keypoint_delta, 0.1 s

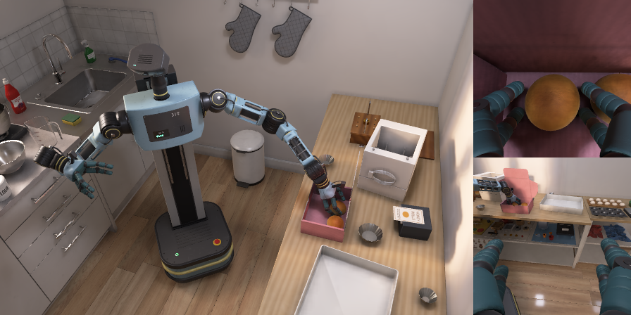R -573 943 1002, 89 37 -25, -26 -4 -97, 112, tips 19 -66 131, 19 66 131, -19 66 131, -19 -66 131. L 362 1275 1117, 50 85 -18, -35 0 -94, 67, tips 18 42 131, 19 -42 131, -19 -42 131, -19 42 131. Base. Camera 1306, -4 65 76, 100 7 0

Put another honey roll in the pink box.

R500500500 L497489501499500497502500505t500500500i500500500m500500500r500500500
